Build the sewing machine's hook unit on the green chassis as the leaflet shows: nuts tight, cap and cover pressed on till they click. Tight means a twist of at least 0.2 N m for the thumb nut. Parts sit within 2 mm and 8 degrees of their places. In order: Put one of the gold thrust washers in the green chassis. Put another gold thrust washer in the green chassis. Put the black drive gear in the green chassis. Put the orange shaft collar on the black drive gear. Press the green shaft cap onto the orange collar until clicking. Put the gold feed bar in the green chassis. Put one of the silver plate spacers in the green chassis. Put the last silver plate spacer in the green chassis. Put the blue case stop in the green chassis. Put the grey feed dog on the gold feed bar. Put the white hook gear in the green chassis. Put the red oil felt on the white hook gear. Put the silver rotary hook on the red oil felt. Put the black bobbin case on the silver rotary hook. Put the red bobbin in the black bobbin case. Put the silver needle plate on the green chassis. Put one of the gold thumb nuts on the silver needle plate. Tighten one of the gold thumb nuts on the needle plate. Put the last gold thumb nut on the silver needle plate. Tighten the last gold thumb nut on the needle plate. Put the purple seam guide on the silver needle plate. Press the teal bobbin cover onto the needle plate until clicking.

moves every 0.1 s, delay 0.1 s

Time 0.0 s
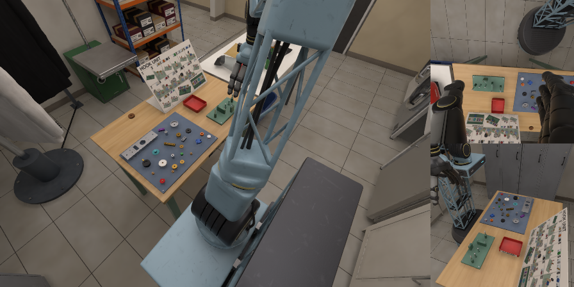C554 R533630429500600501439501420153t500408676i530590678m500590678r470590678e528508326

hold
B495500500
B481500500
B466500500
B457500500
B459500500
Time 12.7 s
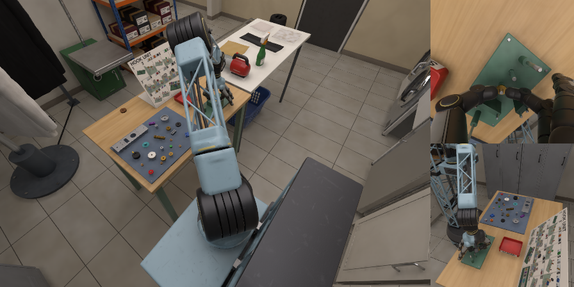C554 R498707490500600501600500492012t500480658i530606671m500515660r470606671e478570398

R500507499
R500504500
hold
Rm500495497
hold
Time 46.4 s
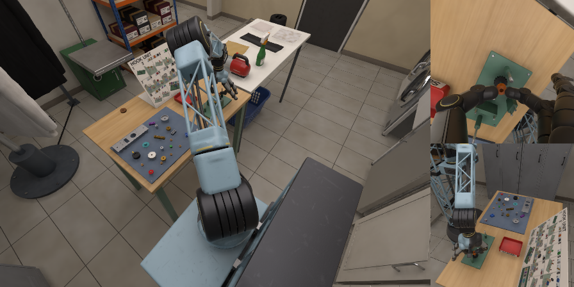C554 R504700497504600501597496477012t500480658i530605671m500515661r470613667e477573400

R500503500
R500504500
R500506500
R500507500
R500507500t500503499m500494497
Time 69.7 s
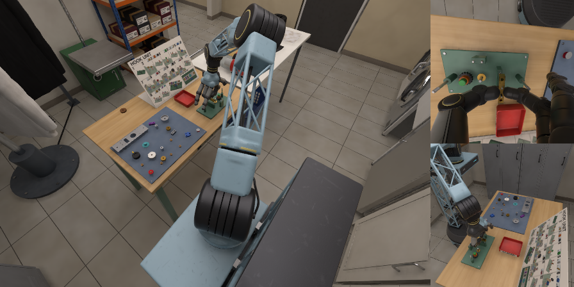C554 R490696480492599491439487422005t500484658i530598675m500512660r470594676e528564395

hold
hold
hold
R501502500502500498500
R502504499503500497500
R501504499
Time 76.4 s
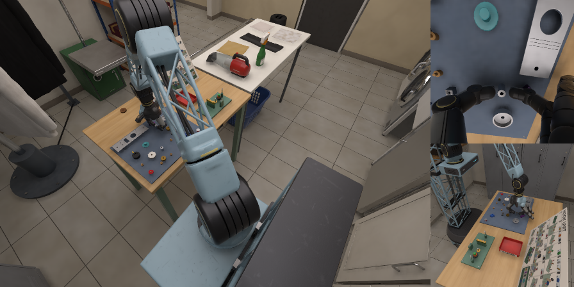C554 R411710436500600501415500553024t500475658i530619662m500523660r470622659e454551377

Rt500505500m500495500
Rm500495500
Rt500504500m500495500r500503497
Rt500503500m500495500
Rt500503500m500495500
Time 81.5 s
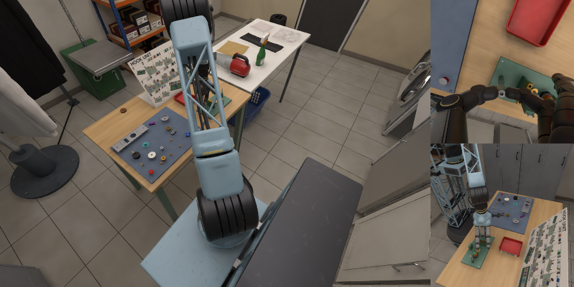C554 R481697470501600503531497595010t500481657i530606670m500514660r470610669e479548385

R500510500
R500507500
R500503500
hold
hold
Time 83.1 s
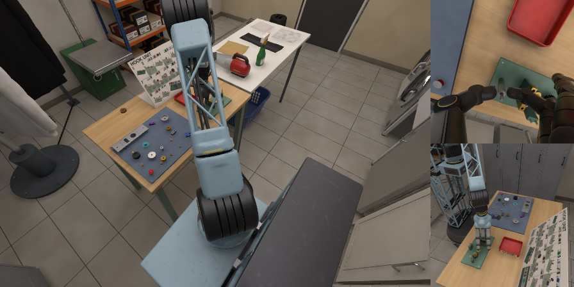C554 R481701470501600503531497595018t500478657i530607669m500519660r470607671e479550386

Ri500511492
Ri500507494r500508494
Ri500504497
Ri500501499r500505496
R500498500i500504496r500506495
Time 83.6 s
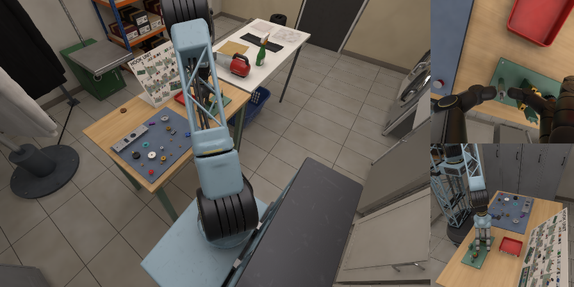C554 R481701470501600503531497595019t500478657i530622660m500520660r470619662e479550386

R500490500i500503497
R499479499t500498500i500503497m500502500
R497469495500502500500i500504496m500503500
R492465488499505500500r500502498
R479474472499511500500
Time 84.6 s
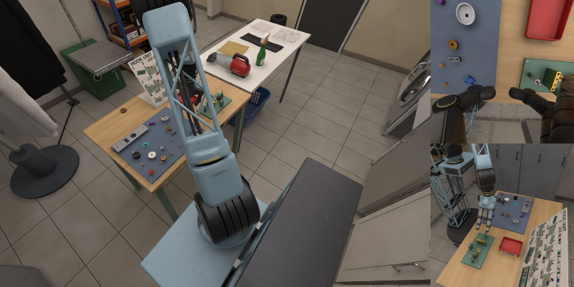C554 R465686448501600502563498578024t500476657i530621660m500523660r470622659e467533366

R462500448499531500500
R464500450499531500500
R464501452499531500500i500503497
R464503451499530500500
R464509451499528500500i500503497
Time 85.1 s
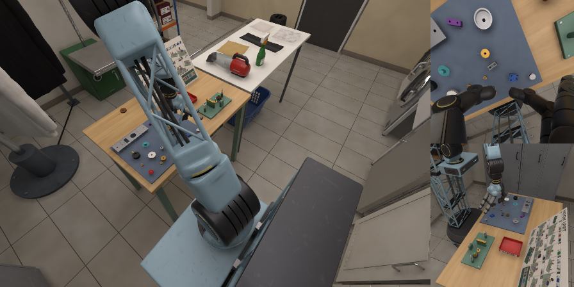C554 R445686420501600501596499529024t500476657i530620661m500523660r470622659e450527347

R465516452499526501500i500503497
R471525460500522501500i500503497
R479531471500517500500i500507494
R489531483499511500500
R495525493499506500500i500508493
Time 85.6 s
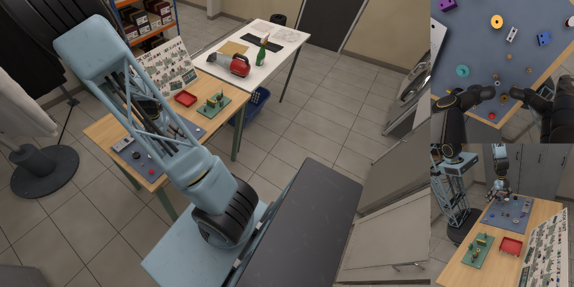C554 R428696398500600501599500485024t500476657i530618663m500523660r470622659e436530336

R499515498500503501500i500503497
R500506499
R500501500
hold
hold
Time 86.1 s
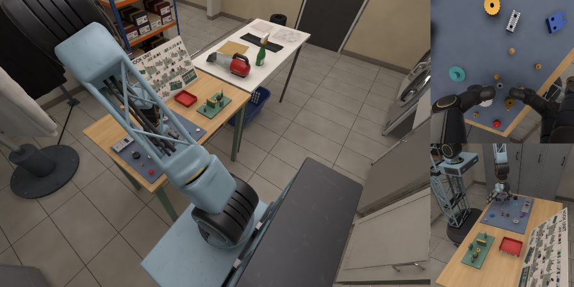C554 R427704396499600500598501479024t500476657i530625657m500523660r470622659e433534339

hold
R498505501
R497510501500500499500
R498513501
R499512500
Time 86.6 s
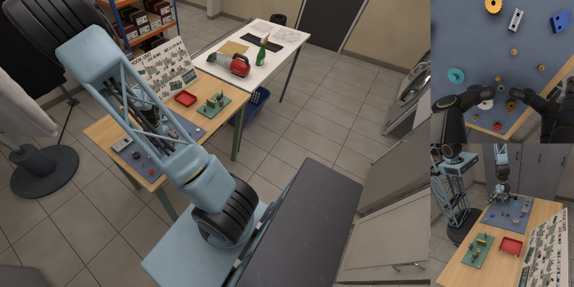C554 R426707396500600500598500479024t500476657i530625657m500523660r470622659e432536340

R500509500
R500506500
R500504500
hold
hold
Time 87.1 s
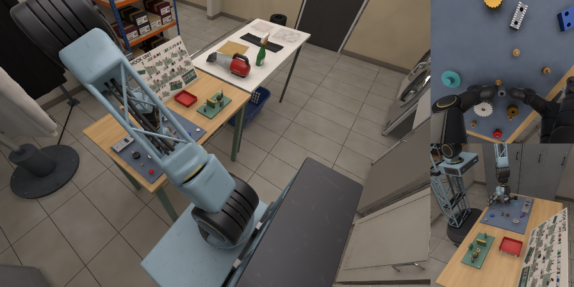C554 R426711396500600500598500479024t500476657i530625657m500523660r470622659e430539343

Rt500501501m500498500r500502498
Rt500505501m500495500
Rm500495500
Rm500495500r500503497
Rt500504500m500495500
Rm500495500
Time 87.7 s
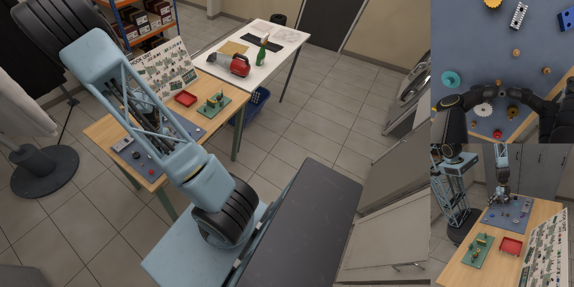C554 R426711396500600500598500479014t500480658i530625657m500517660r470621660e430539343

Rt500499499m500499499
Rt500500498i500498502m500497498r500503498
Rt500501498i500493506m500496497r500499501
Rt500503498i500493506m500496498r500496503
Rt500502499i500492506m500497499r500494505
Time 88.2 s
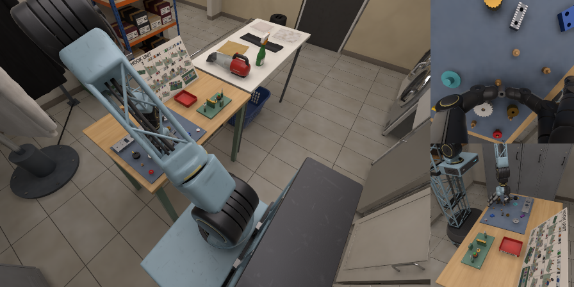C554 R426711396500600500598500479011t500481657i530621660m500515659r470621660e430539343

Ri500492506r500495504
Ri500492506r500495504
R500498500i500492505
R500490500
R500480500
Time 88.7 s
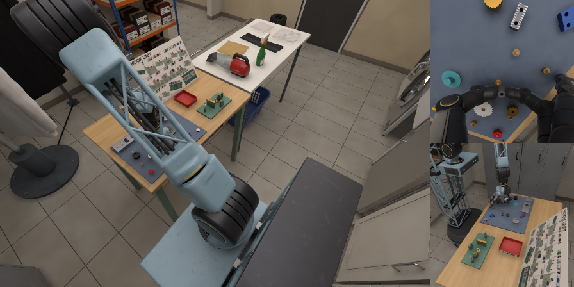C554 R426710396500600500598500479011t500481657i530609669m500515660r470614666e430539343

R501467501500501500500i500498501m500496499
R504458506500502500500
R513456518500504500500e519478484
R524460532500506500500
R534471545500507499500
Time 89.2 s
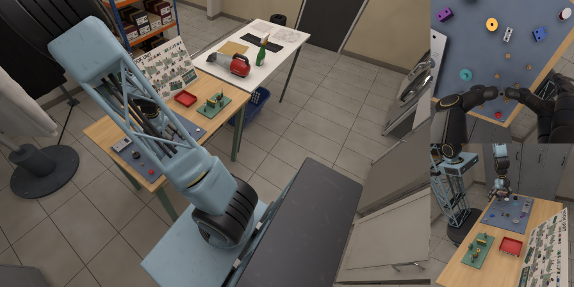C554 R430691402500600501597501475010t500481657i530606670m500514660r470613667e436529334

R538483550500508499500
R540493552499510500500
R541498553500511500500
R541500554500511500500
R540500553500511499500
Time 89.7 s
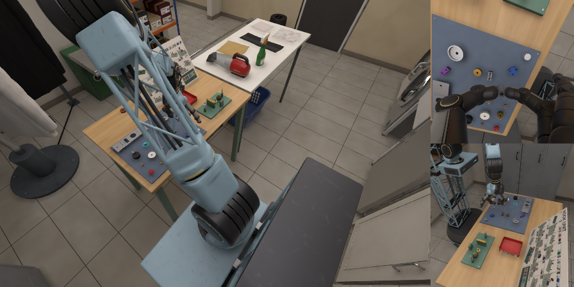C554 R450684428500600500591500458010t500481657i530606670m500514660r470613667e443531346

R541500553501511499500
R541500553501511500500
R541500553501511500500
R540500553501512500500
R540500552501511500500
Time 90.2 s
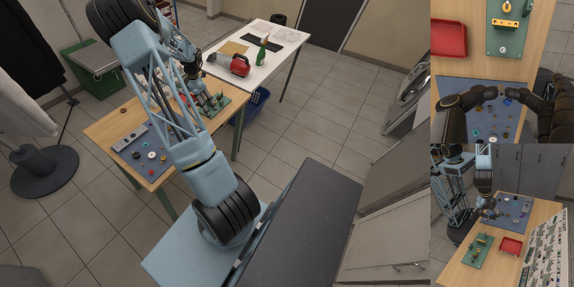C554 R472684457501600500580499440010t500481657i530606670m500514660r470613667e448543366

R541500552501511500500
R541500553501510500500
R540501553501510500500
R540501552501509500500
R539501550501508500500
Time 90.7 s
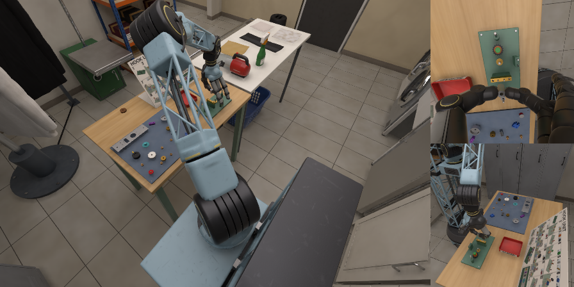C554 R494684485501600499567498426010t500481657i530606670m500514660r470613667e459560386

R534504544501506500500t500502500m500496497r500501499
R527507535501504500500
R516510522
R508511512502501500500r500498501
R502508504t500503499r500497502
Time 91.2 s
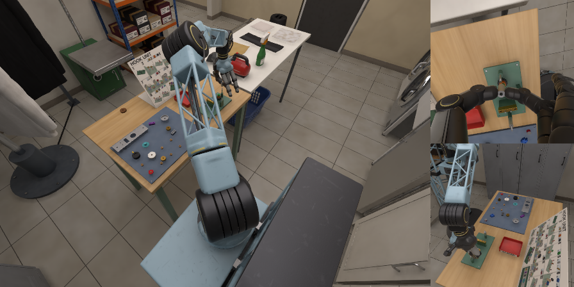C554 R509687503501600498561498420010t500480658i530606670m500514659r470614666e473578401

R500503501r500496503
Rr500496502
hold
hold
R499501499501500501500r500498501
R499502499502500502500
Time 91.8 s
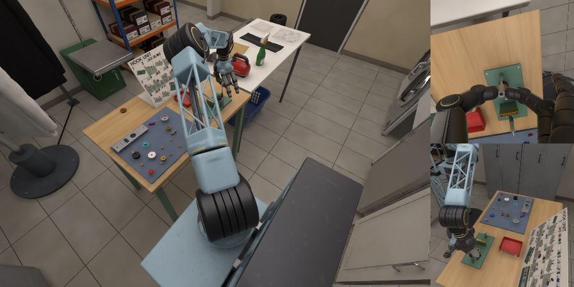C554 R509689504502600500560499420010t500481658i530606670m500514659r470607670e474579402

R500503499
R501503500
R500503500
R500502500
R500502500
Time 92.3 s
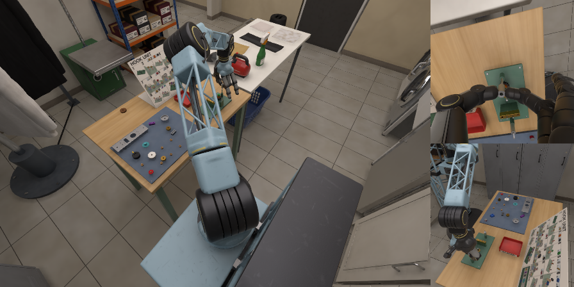C554 R509691504500600501560501420010t500481658i530606670m500514659r470606670e474579401

R500504500
R500506500
R500508500
R500509500
R500510500
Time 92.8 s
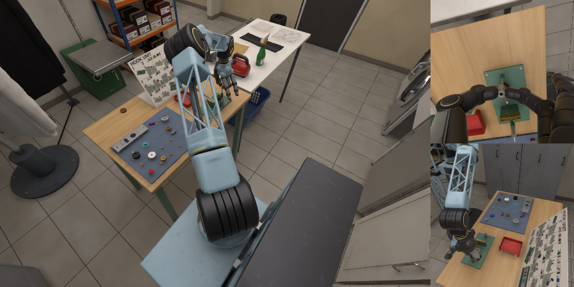C554 R509693504500600501560501420010t500481658i530606670m500514659r470606670e474580402

R500510499
R500510500
R500510500
R500510500
R500507500
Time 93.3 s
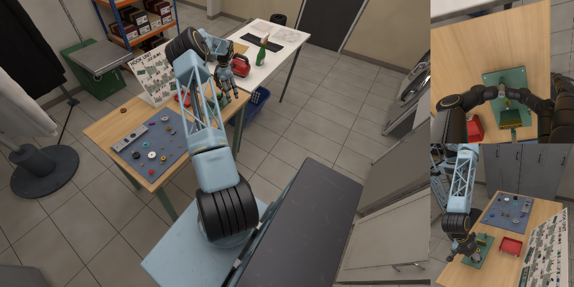C554 R509699504500600501560501420010t500481658i530606670m500514659r470606670e475583403

R500503500
hold
R500500500
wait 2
Rt500502499m500497499
Rt500501500m500499500
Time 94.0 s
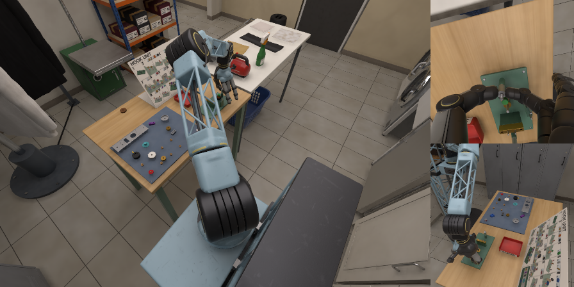C554 R509701504500600502560501420010t500481658i530606670m500514659r470606670e475584404

Rt500499500m500501500
hold
Rt500499500
Rt500498500m500501500
Rt500496500m500503500
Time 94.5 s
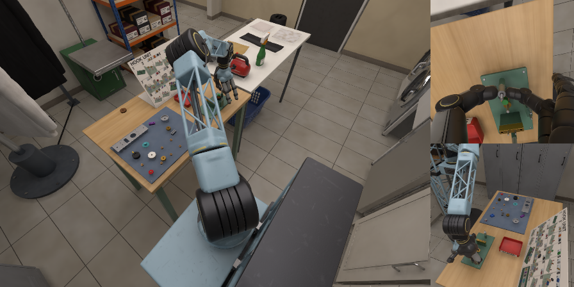C554 R509701504500600502560501420013t500480658i530606670m500516660r470606670e475584404

hold
Rt500499500i500507496m500503500r500507496
Ri500512492r500513492
Ri500513491r500514490
Ri500511492r500510492
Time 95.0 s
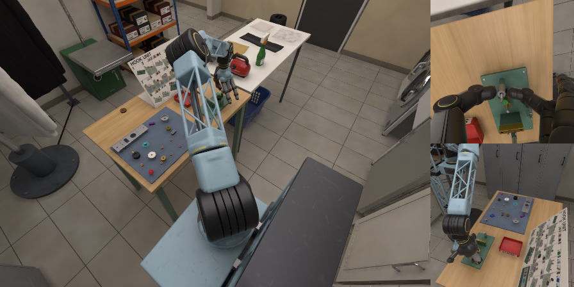C554 R509701504500600502560501420019t500477658i530614665m500519660r470615665e475584404

Ri500507494r500507494
Ri500504496
hold
R500498500i500502498r500501499
R500489500
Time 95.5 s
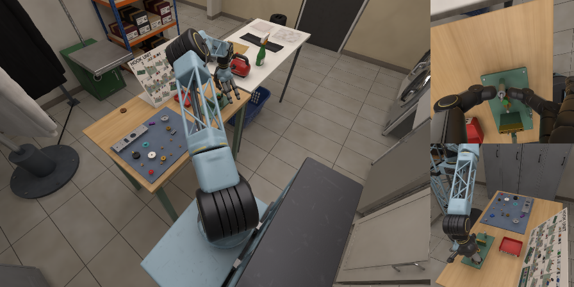C554 R509701504500600501560501420019t500478658i530624657m500520660r470624658e475584404

R499478499t500499500m500502500
R495468492500501500500t500495500m500505500
R490466483t500494500m500506500
R479475467500503500500
R469487452500504500500
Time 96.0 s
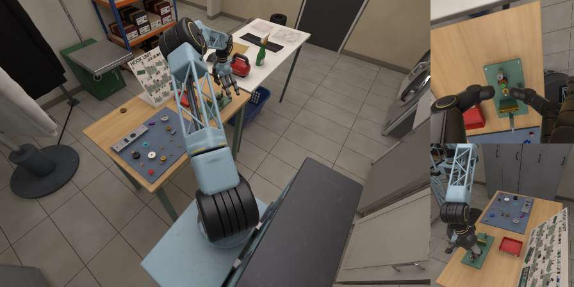C554 R506688499499600502559502419028t500473658i530624657m500524660r470624657e472575399

R464496444499505500500e462464465
R464498443499506499500
R464500443498507499500
R464500443498507499500
R464500443498507500500
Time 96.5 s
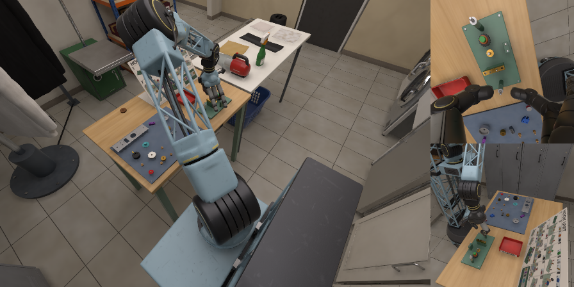C554 R487686470500600502549502413031t500472658i530624657m500526660r470624657e454555380

R463500443499507500500
R464501443499507499500
R464503444498507499500
R465510445498507500500
R467517448499506500500
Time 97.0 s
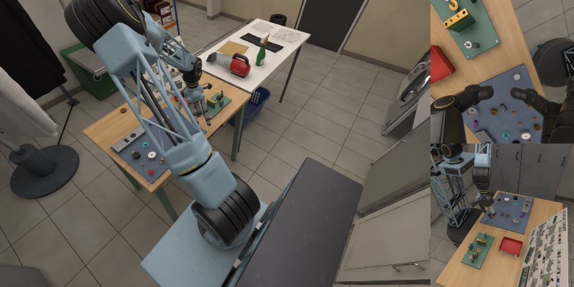C554 R468687440500600502537502407031t500472658i530624657m500526660r470624657e442542359

R473526457499505500500
R480532469499503500500
R490531484499502500500
R496525493499501500500
R499514497
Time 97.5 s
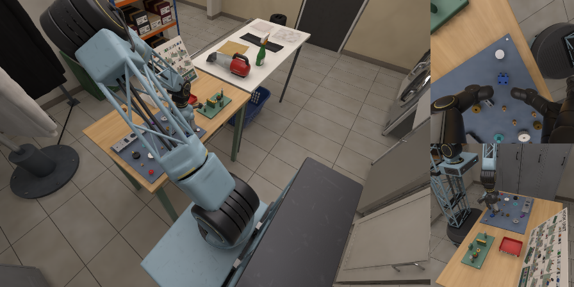C554 R457701423500600501531501405031t500472658i530624657m500526660r470624657e434542352

R500505500
hold
R500500500
hold
hold
R501506500
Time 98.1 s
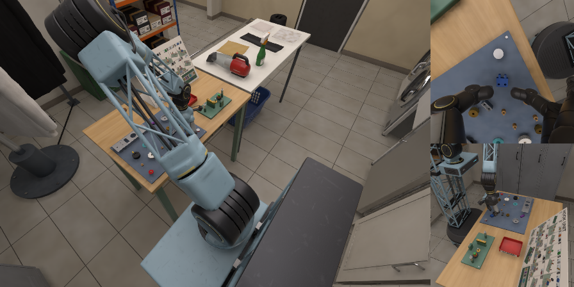C554 R457704423500600501531501405031t500472658i530624657m500526660r470624657e433544354

R501513500
R501516500
R501514500
R501511500
R500508500
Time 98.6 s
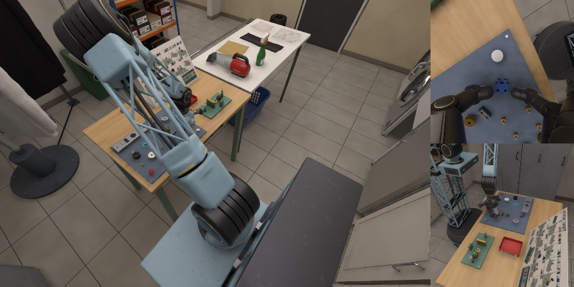C554 R457711423500600500531500405031t500472658i530624657m500526660r470624657e433548358

R499504500
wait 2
Rt500503500m500498500
Rt500507500m500495500
Rt500506500
Rm500495500
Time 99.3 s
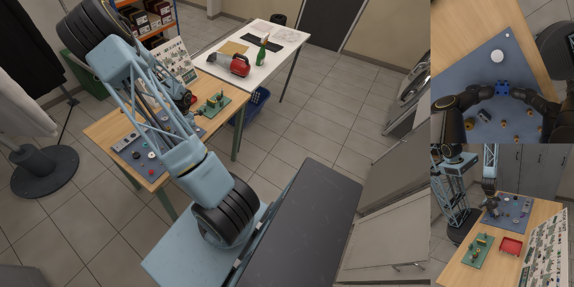C554 R457712423500600501531501405027t500474658i530624657m500524660r470624657e433549359

Rt500503500m500495500
Rt500499499i500500501m500498499
Rt500500498i500496504m500495497r500494505
Rt500501498i500493506r500493506
Rt500503498i500493506m500495498r500492506
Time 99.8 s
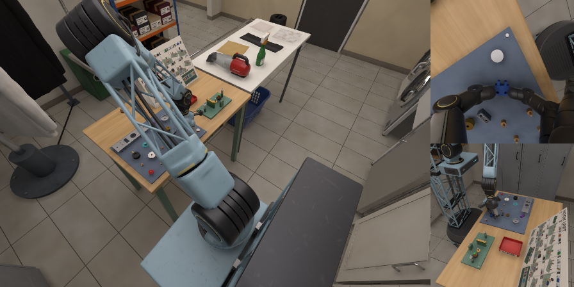C554 R457712423500600501531501405021t500476658i530623659m500520659r470622660e433549359

Ri500492506m500496499r500492506
Ri500492506r500492506
Ri500492506r500492505
Ri500492505r500492505
R500499500i500493504r500492505
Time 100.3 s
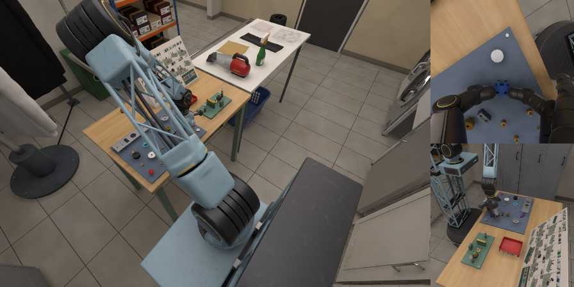C554 R457712423500600500531501405021t500476658i530611668m500520660r470609668e433549359

R500491500i500495503r500492505
R500481501i500495503
R501469501500498500500
R503460503500493500500
R511454514500481500500
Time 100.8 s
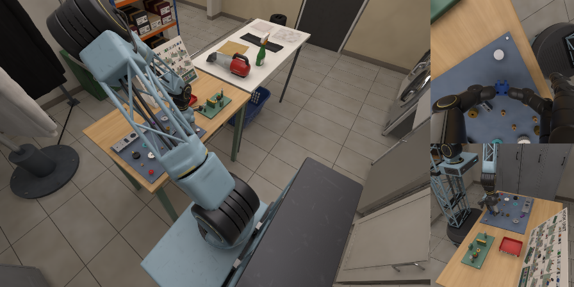C554 R458702423500600501533501406021t500476657i530602673m500520660r470602673e434544355

R521456527499469500500
R530468538499461500500
R534481542499457500500
R534490542500456500500
R532495541500457500500
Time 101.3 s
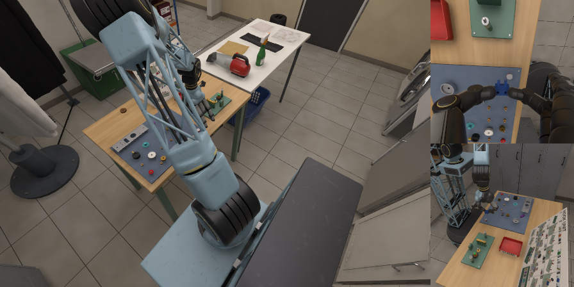C554 R471685440500600500584500445021t500476657i530602673m500520660r470601673e449535357

R532499540500457500500
R531500539500456500500
R532500540501456501500
R533500541501457501500
R535501543501458500500
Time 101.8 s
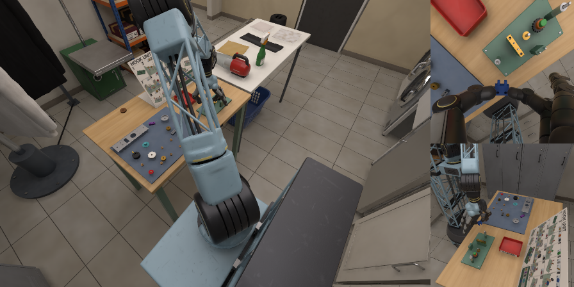C554 R488684461501600500597499524021t500476657i530602673m500520660r470601673e468540373

R537502546501459500500
R536506545500463501500
R529517535501474501500
R517525521501486500500
R506524508501494500500
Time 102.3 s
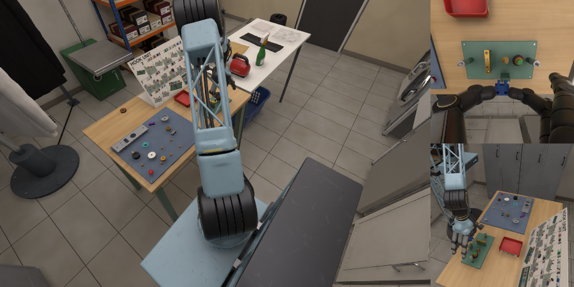C554 R505689482501600500564500577021t500476657i530602673m500520660r470601673e486551388

R500518501
R500510499
R499503499
hold
R500500500
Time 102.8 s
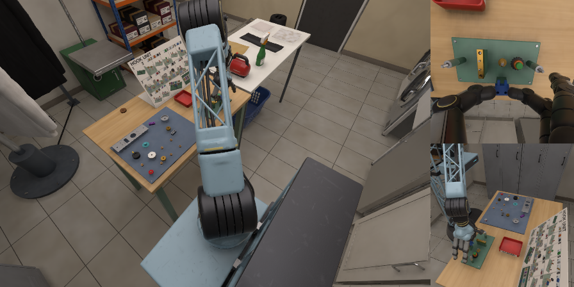C554 R506695484501600501562499579021t500476657i530602673m500520660r470601673e489557393

hold
hold
R500502499503500498500
R500503498505500497500
R499503498
R500502499t500503500i500498500m500495498r500499500
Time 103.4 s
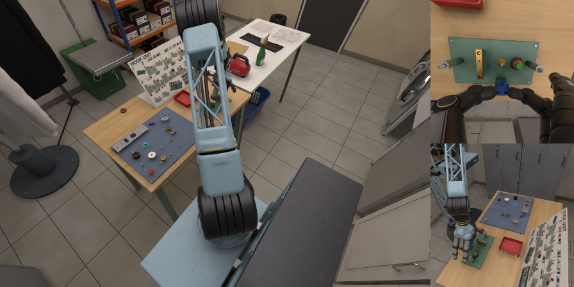C554 R507696483503600505562494578021t500476657i530602673m500520660r470601673e487555392

R500504500
R500503500
R500503499
R500503500
R500504500
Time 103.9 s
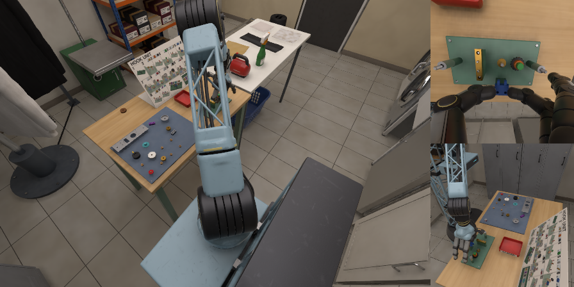C554 R507698483503600505562494578020t500476659i530600673m500520660r470600674e487556392

R500504500
R500504500
R500503500
hold
hold
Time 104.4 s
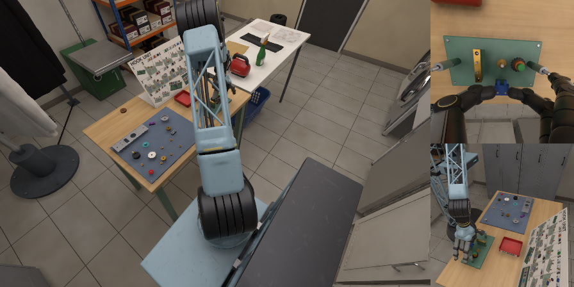C554 R507700483503600505562494578021t500476658i530600673m500520660r470600674e487557393

Rt500501499m500497499
Rt500500501m500499500
Rt500499500m500501500
hold
Rt500498500m500502500
